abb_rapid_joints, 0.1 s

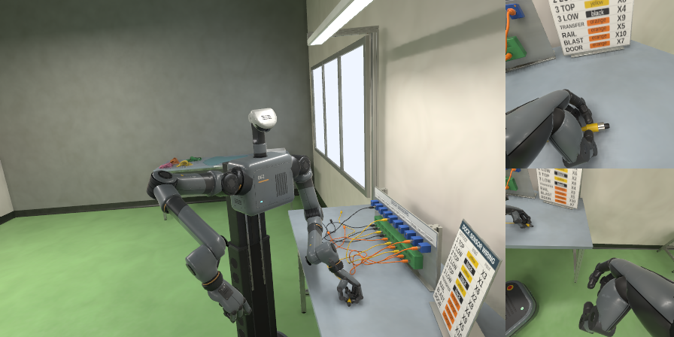R joints 14 106 -39 106 123 -47 -16, 424 -450 194, -38 17 -91, 89 34 -31, 12, tips 18 26 107, 26 66 109, 6 44 75, -13 40 67. L joints 2 18 -49 95 -19 -68 117, 486 61 -1, 20 -41 -89, -64 -74 20, 0, tips 16 -33 107, 25 -56 108, 6 -44 72, -13 -40 65. Torso joints 811. Base. Camera 1197 -891 849, -79 58 -22, 60 79 -9
T_ROB_R: MoveAbsJ [14.4,106.0,-38.9,106.4,123.2,-47.1,-15.6], vmax, fine, tool0;
T_ROB_R: g_MoveTo 12.2;
T_ROB_R: Set_thumb [17.6,26.3,107.5];
T_ROB_R: Set_index [25.7,66.3,108.6];
T_ROB_R: Set_middle [5.6,43.6,75.1];
T_ROB_R: Set_ring [-13.1,40.4,66.9];
T_ROB_L: MoveAbsJ [1.9,17.6,-48.9,95.3,-19.0,-68.4,116.9], vmax, fine, tool0;
T_ROB_L: g_MoveTo 0.4;
T_ROB_L: Set_thumb [16.2,-32.9,106.6];
T_ROB_L: Set_index [24.7,-55.6,108.1];
T_ROB_L: Set_middle [5.6,-44.0,72.3];
T_ROB_L: Set_ring [-13.1,-40.0,64.6];
Set_torso [810.5];
Set_base [0.0,0.0,0.0];

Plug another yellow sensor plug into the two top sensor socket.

T_ROB_R: MoveAbsJ [14.4,106.0,-38.9,106.4,123.3,-47.0,-15.6], vmax, fine, tool0;
T_ROB_R: g_MoveTo 12.5;
T_ROB_R: Set_thumb [17.5,26.3,107.4];
T_ROB_R: Set_index [25.7,66.7,108.5];
T_ROB_R: Set_middle [5.6,43.7,74.3];
T_ROB_R: Set_ring [-13.1,40.4,67.6];
T_ROB_L: MoveAbsJ [1.3,17.7,-48.2,99.5,-18.6,-71.7,115.0], vmax, fine, tool0;
T_ROB_L: g_MoveTo 0.0;
T_ROB_L: Set_thumb [18.2,-40.9,103.6];
T_ROB_L: Set_index [23.7,-46.8,103.2];
T_ROB_L: Set_middle [5.6,-44.0,69.3];
T_ROB_L: Set_ring [-13.1,-40.0,61.5];
